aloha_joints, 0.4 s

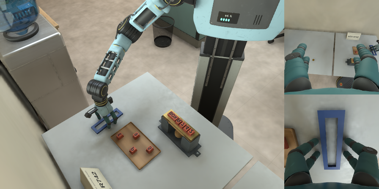R joints -13 43 4 80 46 -73 111, 333 -497 14, 1 0 -100, -52 -85 0, 59, tips 19 -38 131, 19 38 131, -19 38 131, -19 -38 131. L joints 64 64 -27 135 -98 81 -58, 449 158 555, 66 -44 -61, -54 -84 1, 112, tips 19 66 131, 19 -66 131, -19 -66 131, -19 66 131. Torso joints 793. Base. Camera 863 -133 882, -63 -20 -75, -25 97 -6
[1.118, 1.119, -0.475, 2.358, -1.714, 1.406, -1.015, 1.00, 0.019, 0.066, 0.131, 0.019, -0.066, 0.131, -0.019, -0.066, 0.131, -0.019, 0.066, 0.131, -0.226, 0.759, 0.075, 1.400, 0.800, -1.267, 1.942, 0.53, 0.019, -0.038, 0.131, 0.019, 0.038, 0.131, -0.019, 0.038, 0.131, -0.019, -0.038, 0.131, 0.793, 0.000, 0.000, 0.000]

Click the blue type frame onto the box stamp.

[1.120, 1.116, -0.477, 2.357, -1.715, 1.408, -1.015, 1.00, 0.019, 0.066, 0.131, 0.019, -0.066, 0.131, -0.019, -0.066, 0.131, -0.019, 0.066, 0.131, -0.222, 0.758, 0.072, 1.392, 0.800, -1.265, 1.938, 0.43, 0.019, -0.033, 0.131, 0.019, 0.033, 0.131, -0.019, 0.033, 0.131, -0.019, -0.033, 0.131, 0.793, 0.000, 0.000, 0.000]
